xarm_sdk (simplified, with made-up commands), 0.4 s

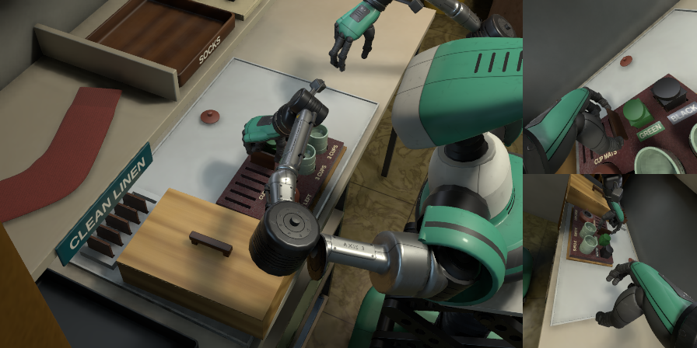R 412 -322 958, 0 0 -100, 58 82 0, 62, tips 15 8 124, 24 85 125, 6 85 125, -10 40 66, -22 39 59. L 530 -18 880, 1 1 -100, -100 9 -1, 38, tips 15 -10 124, 15 -81 125, 6 -45 63, -10 -43 56, -22 -42 51. Base. Camera 202 840 1866, 24 -61 -76, -93 -36 0
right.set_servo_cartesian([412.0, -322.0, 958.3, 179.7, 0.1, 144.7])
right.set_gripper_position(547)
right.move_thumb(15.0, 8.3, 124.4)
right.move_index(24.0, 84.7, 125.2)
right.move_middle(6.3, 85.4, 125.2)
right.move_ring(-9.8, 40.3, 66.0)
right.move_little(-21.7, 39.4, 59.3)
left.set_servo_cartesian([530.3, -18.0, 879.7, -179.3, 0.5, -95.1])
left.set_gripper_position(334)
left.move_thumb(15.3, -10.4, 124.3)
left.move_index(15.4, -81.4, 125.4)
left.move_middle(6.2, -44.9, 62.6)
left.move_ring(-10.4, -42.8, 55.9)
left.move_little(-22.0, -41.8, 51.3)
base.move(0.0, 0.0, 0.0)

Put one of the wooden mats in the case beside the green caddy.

right.set_servo_cartesian([412.0, -322.1, 958.2, 179.7, 0.1, 144.7])
right.set_gripper_position(548)
right.move_thumb(15.1, 8.3, 124.4)
right.move_index(24.0, 84.8, 125.2)
right.move_middle(6.2, 84.7, 125.2)
right.move_ring(-9.8, 40.4, 66.2)
right.move_little(-21.3, 39.6, 58.9)
left.set_servo_cartesian([530.5, -18.1, 876.9, -179.2, 0.6, -95.1])
left.set_gripper_position(342)
left.move_thumb(15.1, -9.0, 124.3)
left.move_index(15.2, -82.6, 125.4)
left.move_middle(6.2, -44.9, 62.5)
left.move_ring(-10.6, -43.2, 55.6)
left.move_little(-21.3, -40.9, 52.0)
